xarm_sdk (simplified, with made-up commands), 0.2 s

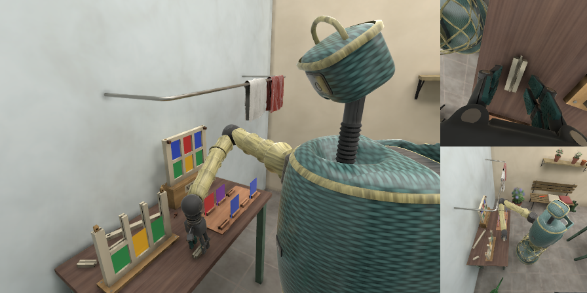R 467 -312 32, -6 -11 -99, 87 -49 0, 55. Base. Camera 356 521 801, 0 -94 -34, -100 1 -3
arm.set_servo_cartesian([467.4, -311.5, 31.6, -179.8, 7.2, 60.8])
arm.set_gripper_position(416)
base.move(0.0, 0.0, 0.0)

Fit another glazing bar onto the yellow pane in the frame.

arm.set_servo_cartesian([466.7, -311.5, 20.3, -179.8, 7.0, 60.8])
